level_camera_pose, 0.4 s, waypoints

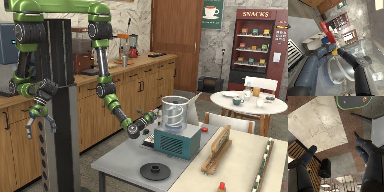R -499 592 1276, 13 98 -13, 73 -1 68, 100, tips 0 -59 145, 12 58 147, -12 58 146. L 99 620 1680, 50 5 87, 46 -86 -21, 3, tips 0 11 145, 12 -8 146, -12 -10 146. Base. Camera 1623, 1 29 96, 100 -3 0
R375648569513598487573499568100t500500500i500500500m500500500 L525655670550505587546414479003t500500500i500500500m500500500 B500500500

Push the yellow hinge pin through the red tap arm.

L526655673550505587546414478000t500493498i500505498m500508497
